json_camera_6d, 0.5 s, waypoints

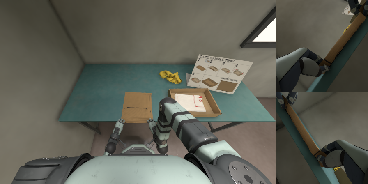R 90 237 736, -12 -10 99, -29 -95 -13, 0, tips 15 41 101, 19 50 106, 4 46 105, -11 41 102. L -115 231 738, 16 -26 95, -23 93 29, 0, tips 15 -32 105, 18 -42 106, 3 -41 106, -11 -38 102. Base. Head 0 55. Camera 1548, 0 -57 -82
{"right": {"position": [0.090, 0.237, 0.736], "rotation": [-0.951, 0.297, -0.083, -0.285, -0.949, -0.132], "gripper": 0.000, "thumb": [0.015, 0.041, 0.101], "index": [0.019, 0.050, 0.106], "middle": [0.004, 0.046, 0.105], "ring": [-0.011, 0.041, 0.102]}, "left": {"position": [-0.115, 0.231, 0.738], "rotation": [0.959, 0.269, -0.086, -0.234, 0.927, 0.292], "gripper": 0.000, "thumb": [0.015, -0.032, 0.105], "index": [0.018, -0.042, 0.106], "middle": [0.003, -0.041, 0.106], "ring": [-0.011, -0.038, 0.102]}, "base": [0.000, 0.000, 0.000], "head": [0.000, 0.959]}

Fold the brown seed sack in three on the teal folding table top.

{"right": {"position": [0.090, 0.198, 0.715], "rotation": [-0.934, 0.341, -0.106, -0.355, -0.917, 0.179], "gripper": 0.000, "thumb": [0.019, 0.071, 0.079], "index": [0.016, 0.022, 0.092], "middle": [0.004, 0.033, 0.098], "ring": [-0.011, 0.041, 0.102]}, "left": {"position": [-0.115, 0.194, 0.721], "rotation": [0.950, 0.291, -0.113, -0.270, 0.947, 0.172], "gripper": 0.000, "thumb": [0.020, -0.073, 0.075], "index": [0.014, -0.014, 0.088], "middle": [0.005, -0.026, 0.098], "ring": [-0.010, -0.038, 0.102]}, "base": [0.000, 0.000, 0.000], "head": [0.000, 0.959]}
